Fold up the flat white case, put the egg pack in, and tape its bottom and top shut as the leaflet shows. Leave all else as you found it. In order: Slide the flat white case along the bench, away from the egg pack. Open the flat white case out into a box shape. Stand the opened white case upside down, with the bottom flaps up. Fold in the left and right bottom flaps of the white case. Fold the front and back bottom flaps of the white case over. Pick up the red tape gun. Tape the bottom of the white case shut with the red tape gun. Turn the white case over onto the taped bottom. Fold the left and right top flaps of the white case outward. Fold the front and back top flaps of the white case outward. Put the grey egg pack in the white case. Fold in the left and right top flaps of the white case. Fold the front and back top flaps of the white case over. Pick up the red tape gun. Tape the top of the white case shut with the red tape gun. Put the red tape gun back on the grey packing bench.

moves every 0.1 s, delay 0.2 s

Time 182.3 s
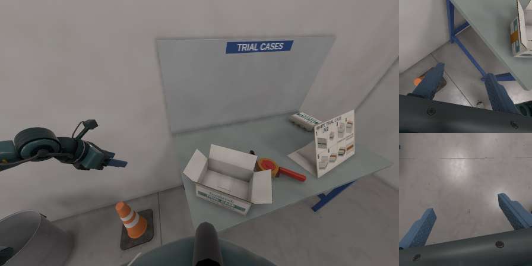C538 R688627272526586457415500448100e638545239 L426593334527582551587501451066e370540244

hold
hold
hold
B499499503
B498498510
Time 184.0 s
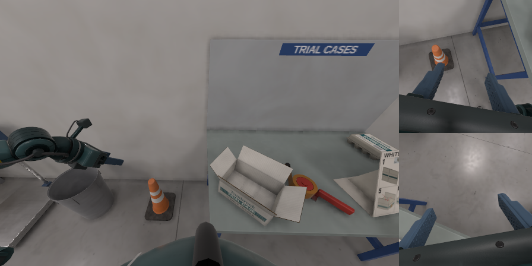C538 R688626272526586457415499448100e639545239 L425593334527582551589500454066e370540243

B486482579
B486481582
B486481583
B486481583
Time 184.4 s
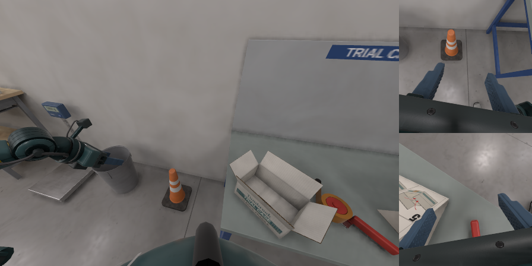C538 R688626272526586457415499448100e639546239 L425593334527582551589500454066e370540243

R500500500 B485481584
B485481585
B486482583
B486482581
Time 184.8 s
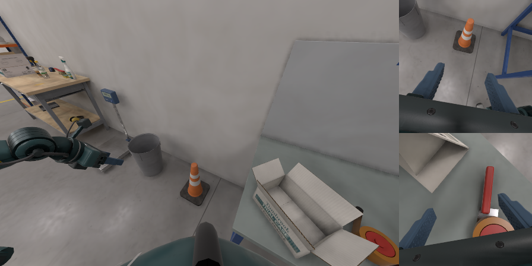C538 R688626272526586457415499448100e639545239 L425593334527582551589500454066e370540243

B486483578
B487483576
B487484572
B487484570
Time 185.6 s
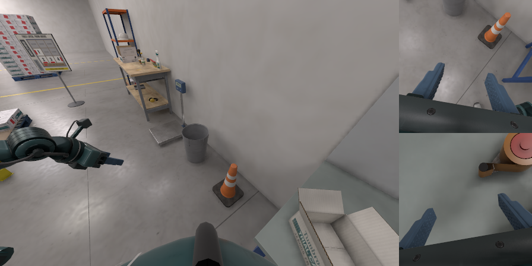C538 R688626272526586457415499448100e638545239 L425593334527582551589500454066e369540243

B492490543
B493492537
B494494529
B496495523
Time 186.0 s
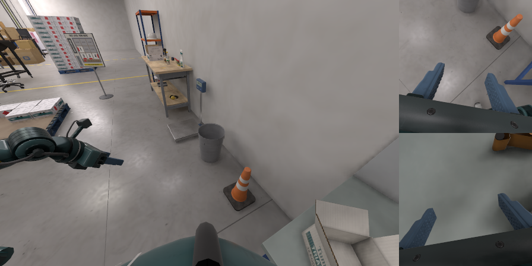C538 R688627272526586457415499448100e638545239 L425593334527582551589500454066e369540243

B497497516
B499498509
B499499502
B496498500
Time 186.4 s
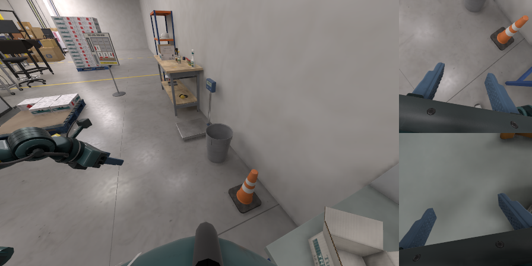C538 R688627272526586457415499448100e638545239 L425593334527582551589500454066e369540243

B491496500
B487492500
B482489500
B477486500
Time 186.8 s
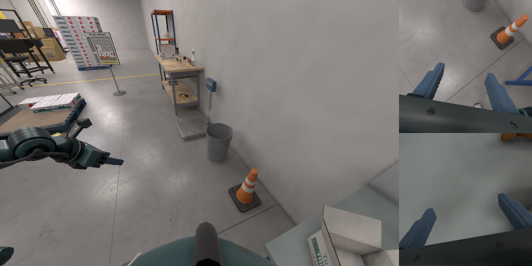C538 R688626272526586457415500448100e639545238 L425594334527582551589500454066e370540243

B473485500
L500499499 B469482499
B464480499
B460477500
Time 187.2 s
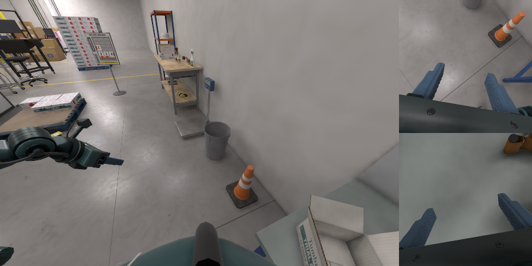C538 R688626272526586457415500448100e639545238 L425594334527582551589500454066e370540243

B457475500
B454473500
B451472500
B447470500
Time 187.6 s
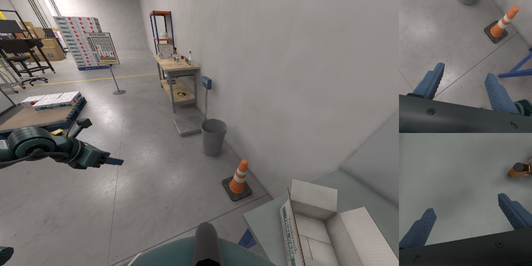C538 R688626272526586457415500448100e639545238 L425593334527582551589500454066e370540243

B445469499
B442467499
B440465499
B439464500
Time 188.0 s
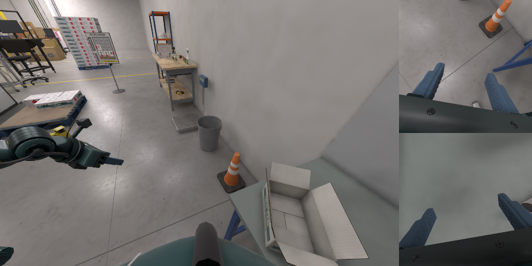C538 R688626272526586457415500448100e639545238 L425593334527582551589500454066e370540243

B438464500
B436464499
B435464499
B435463500
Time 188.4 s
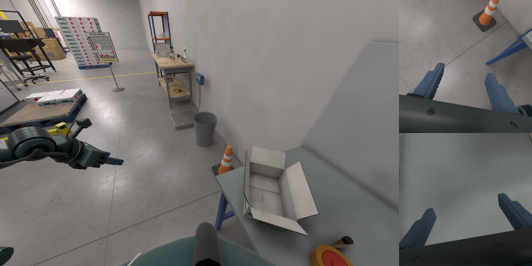C538 R688626272526586457415499448100e638545238 L425593334527582551589500454066e370540243

B436463500
B436463499
B437464499
B437464499
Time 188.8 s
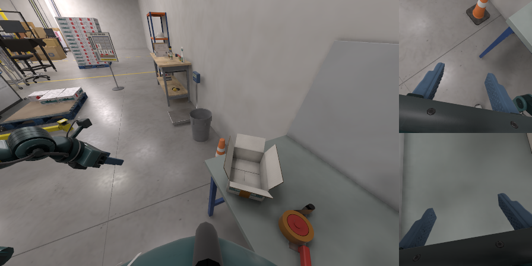C538 R688627272526586457415499448100e638545239 L425593334527582551589500454066e369540244

B439465500
B441465500
B444467500
B445469499
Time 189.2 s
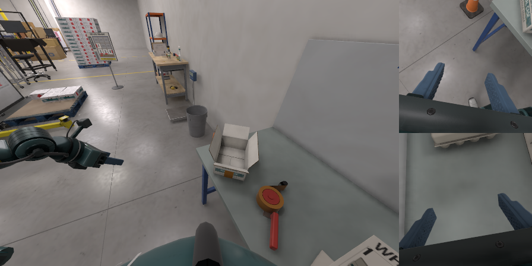C538 R688627272526587457415500448100e638545239 L425593334527582551589500454066e369540244

B448471499
B451472499
B455474500
B458476500
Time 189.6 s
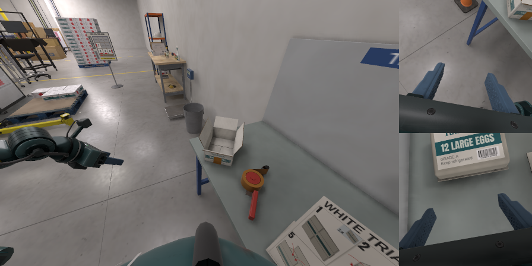C538 R688626272526587457415500448100e638545239 L425593334527582551589500454066e369540244

B463478500
B466480500
B470483500
B475486500
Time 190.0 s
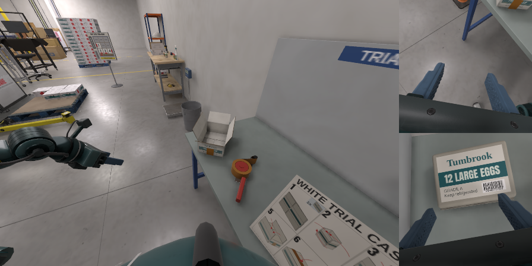C538 R688626272526586457415500448100e638545239 L425593334527582551589500454066e369540244

B480489499
B484491499
B488493500
B493496501
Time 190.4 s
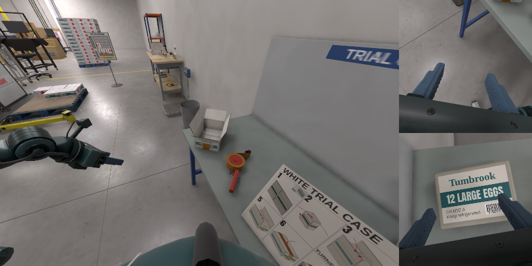C538 R688626272526586457415500448100e638545239 L425593334527582551589500454066e369540244

hold
hold
hold
hold
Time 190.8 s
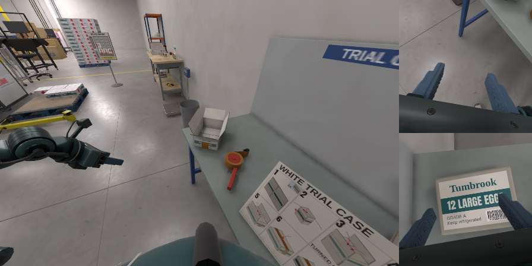C538 R688626272526586457415500448100e639545238 L425593334527582551589500454066e370540243

hold
hold
hold
R496518499
R492535497500501500500
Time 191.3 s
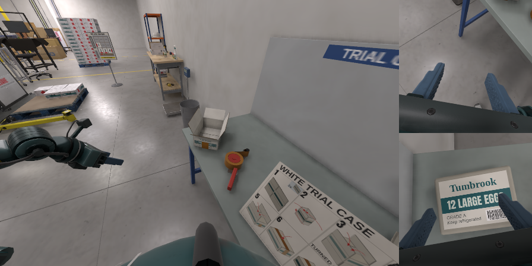C538 R688626272526586457415500448100e639545238 L425593334527582551589500454066e370540243

R492539497
R493534497
R495527498
R497520499501500500500
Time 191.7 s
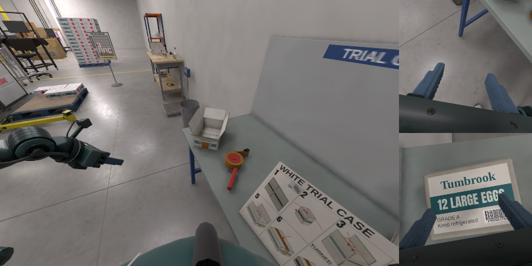C538 R685640271525586456414499449100e637551243 L425593334527582551589500454066e369540243

R499510500
hold
hold
R500502500
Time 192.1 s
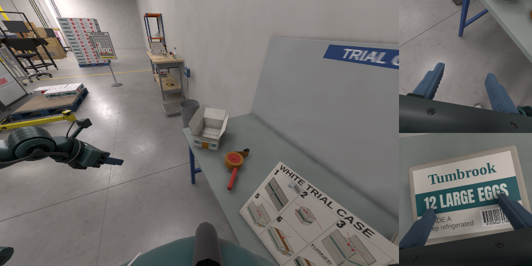C538 R684646271526587457414500449100e637553245 L425593334527582551589500454066e370540243

hold
R500503500
hold
R500504500
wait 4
B502501500
B507503500
B514507500
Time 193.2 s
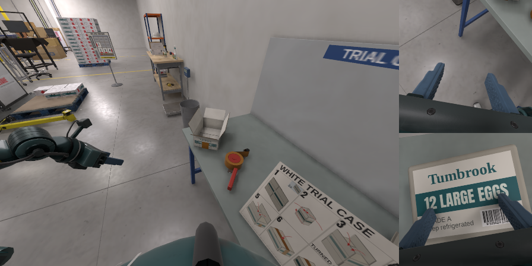C538 R684646271526587457414501449100e637553245 L425593334527582551589500454066e370540244

B522511500
R497505505 B530515501
B537519501
B543522501
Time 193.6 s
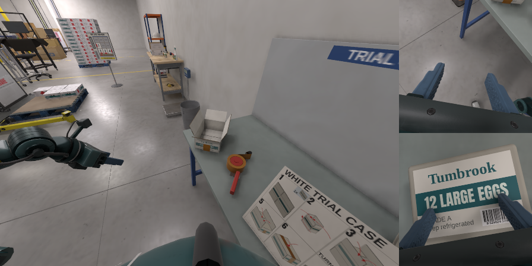C538 R685646270526586456414501449100e637554245 L425593334527582551589500454066e370540244

B548524500
B553526500
B556528500
B559529501
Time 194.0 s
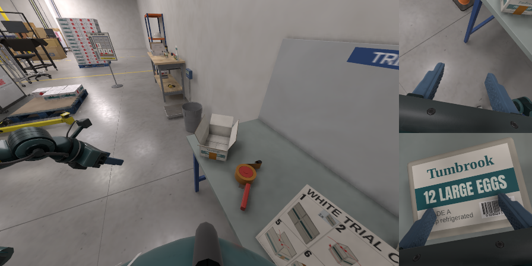C538 R685646270526586456414501449100e637554245 L425593334527582551589500454066e370540244

B561530501
B563531501
B564532500
B562531500
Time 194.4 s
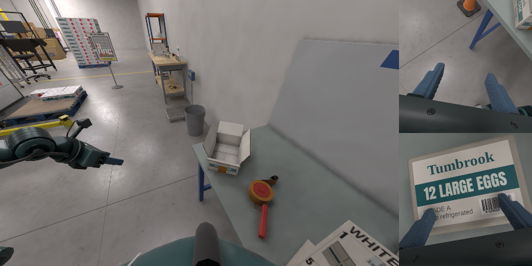C538 R685646270526586456414501449100e637554245 L425593334527582551589500454066e370540244

B560530500
B557528501
B555527501
B550525500
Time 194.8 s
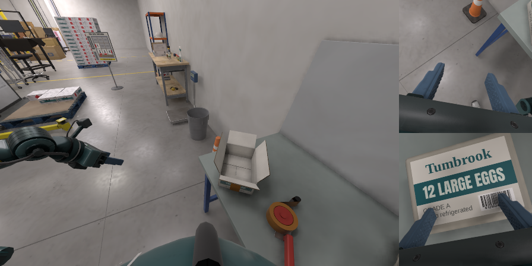C538 R685646270526586456414501449100e637554245 L425593334527582551589500454066e370540244

B545523500
B539520500
B533516501
B526513500
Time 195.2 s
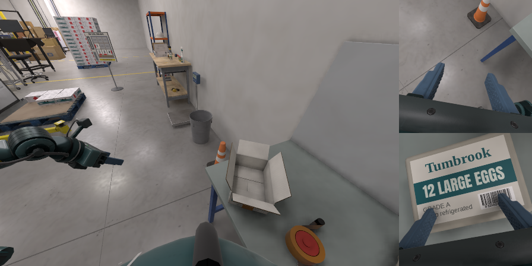C538 R685646270526586456414501449100e637554245 L425593334527582551589500454066e370540244

B519509500
B511505500
hold
hold
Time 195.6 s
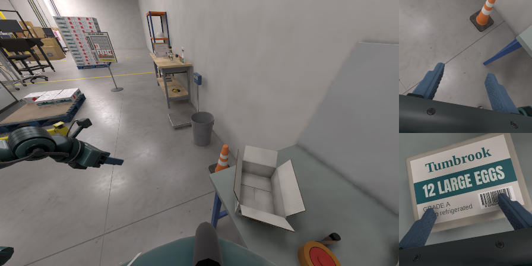C539 R685646270526586456414501449100e637554245 L425594334527582551589500454066e370540243

R501501500500500500500 B500500500
R501503499
R501504500
R497505506500496500500
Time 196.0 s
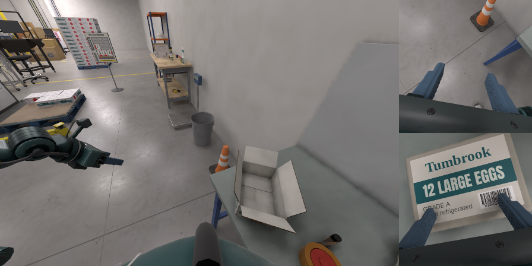C538 R685646270526586456414501449100e637554245 L425593334527582551589500454066e370540243

R493506515500491501500
R488506523501488501500
R485507527501487501500
R485507527501487502500
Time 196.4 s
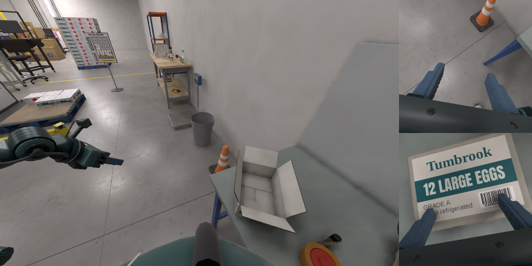C538 R683646274531585458419501441100e637554246 L425593334527582551589500454066e370540244

R485507526502486502500
R485507526502486502500
R485507527501486502500
R485507527501486502500
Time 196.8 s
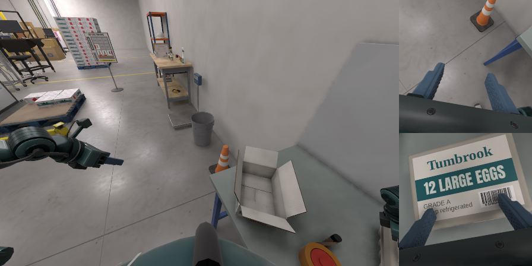C538 R678646283539585464431501427100e637554247 L425593334527582551589500454066e370540244

R485507526501486503500
R486507525501486503500
R486507525501486502500
R486507525501486502500
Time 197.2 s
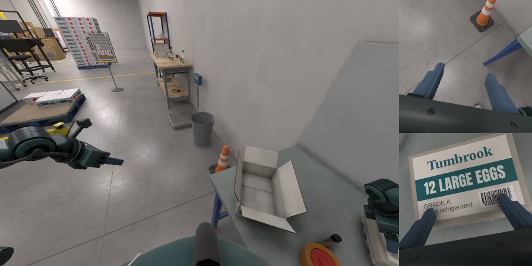C538 R673646293545585472446501416100e636555249 L425593334527582551589500454066e370540244

R485507525501486503500
R485507524500486503500
R483507523500486502500
R481507521500486502500
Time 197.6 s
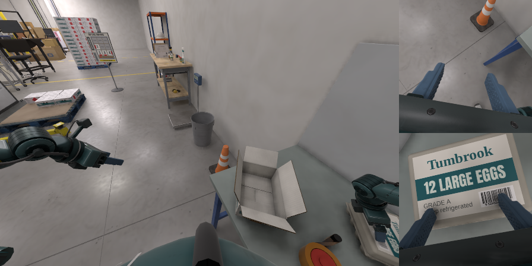C538 R669646300548585480460501408100e635555251 L425593334527582551589500454066e370540244

R480507521500486502500
R480507520500486503500
R480507520500486503500
R480507521499485502500
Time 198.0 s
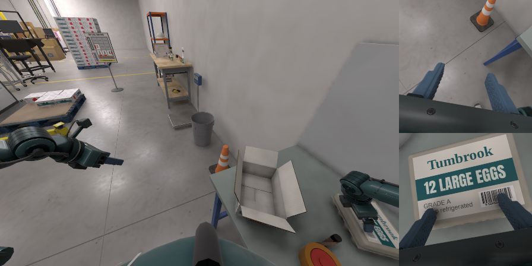C538 R662646309552585490480501402100e635556253 L425593334527582551589500454066e370540244

R480507521499485502500
R480507520499485502500
R481507519499486502500
R481507520499486503500
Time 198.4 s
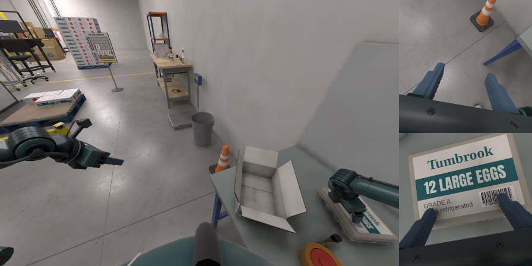C538 R655646316553585501499501400100e634557255 L425593334527582551589500454066e370540244

R482508519499486502500
R482508519499486502500
R482508519499485502500
R485508514499489502500
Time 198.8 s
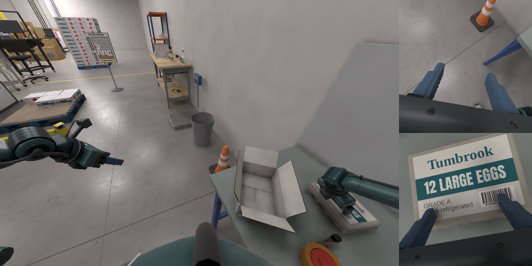C538 R649646324552585510517501401099e633558257 L425593334527582551589500454066e370540244

R491508507499494502500
hold
hold
R497485503 L511506518498497501540
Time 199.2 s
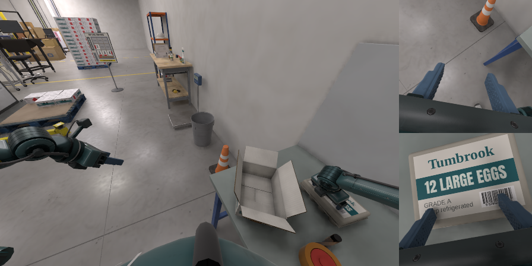C538 R646646327550585514525502403100e633558258 L425593334527582551589500454066e370540244

R496463504499498502510 L521512534496493501540
R495451506500502502500 L525515540496492501540
R487453508502506503500 L523514539496492502534
R479459513504511505500 L524514539496492502500
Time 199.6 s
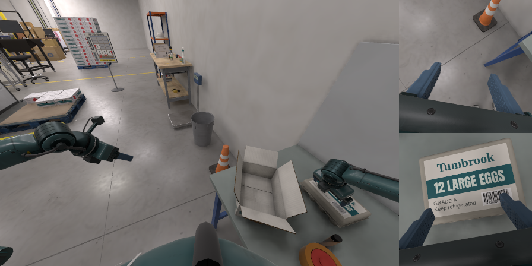C539 R644633328548586514525502403110e634553254 L431597345522584549592499461085e373549258

R473466517505515507500 L524514539496492501500
R470468519506516508500 L524514538496492501500
R469468519506516508500 L524514538496492502500e533511542
R469470518505516507500 L523514538497492502500
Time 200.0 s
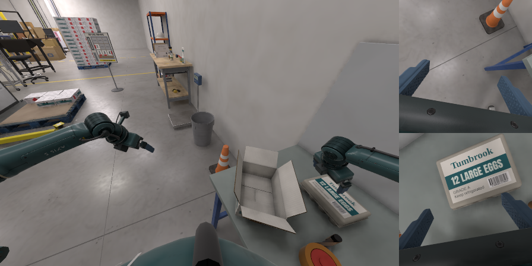C538 R633617334542590511505511401110e633551258 L442603362515588545596498472110e385558279

R469472519506516507500e491495522 L524514539497492502500
R470475519506516507500 L523514538496492502500
R470478518506516508500 L523513538496492502500
R469487518506515508500 L524514538497492501500
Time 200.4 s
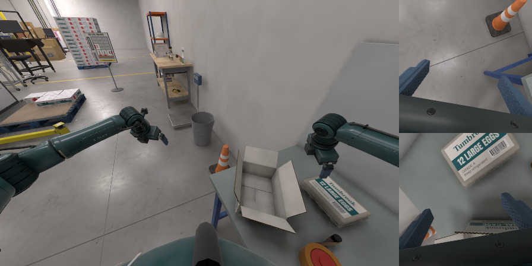C538 R620604342535593510479518404110e630550267 L452609378508591541599499484110e402562296

R469496518505515507500 L522513536497492501500
R469500519505516507500 L513508523498495501500
R469501519506516508500 L505502509
R469500518506516508500
